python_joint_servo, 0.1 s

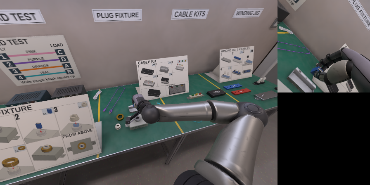R joints 140 76 39 140 28 67 -88, 483 -213 942, 47 -7 -88, 86 -18 47, 7, tips 13 28 104, 20 47 106, 5 48 105, -8 37 47. Torso joints 674. Base. Camera 123 -41 1358, 68 -37 -64, -48 -88 0
arm.servo_j([2.439, 1.333, 0.676, 2.445, 0.489, 1.164, -1.544])
arm.gripper.move(0.007)
arm.move_thumb(0.013, 0.028, 0.104)
arm.move_index(0.020, 0.047, 0.106)
arm.move_middle(0.005, 0.048, 0.105)
arm.move_ring(-0.008, 0.037, 0.047)
torso.move(0.674)
base.move(0.000, 0.000, 0.000)

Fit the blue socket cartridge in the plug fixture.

arm.servo_j([2.437, 1.332, 0.675, 2.440, 0.489, 1.160, -1.544])
arm.gripper.move(0.000)
arm.move_thumb(0.015, 0.044, 0.099)
arm.move_index(0.019, 0.039, 0.103)
arm.move_middle(0.005, 0.042, 0.102)
arm.move_ring(-0.008, 0.036, 0.047)
base.move(-0.035, 0.014, -0.023)
